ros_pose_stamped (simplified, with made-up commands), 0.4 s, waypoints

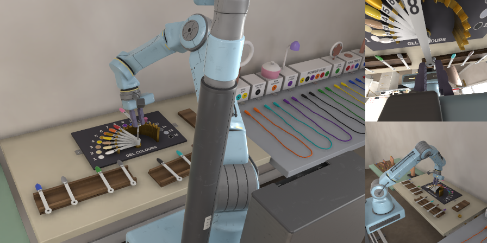R 548 -1 911, -37 -5 -93, 12 -99 0, 17. Base. Camera -444 513 1679, 68 -48 -56, -53 -84 8
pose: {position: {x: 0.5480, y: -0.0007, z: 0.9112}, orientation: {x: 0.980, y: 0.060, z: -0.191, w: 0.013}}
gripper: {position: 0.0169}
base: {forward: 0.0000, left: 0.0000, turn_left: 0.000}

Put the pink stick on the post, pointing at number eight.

pose: {position: {x: 0.5483, y: 0.0003, z: 0.8989}, orientation: {x: 0.980, y: 0.060, z: -0.191, w: 0.013}}
gripper: {position: 0.0000}
base: {forward: 0.0000, left: -0.0001, turn_left: 0.000}
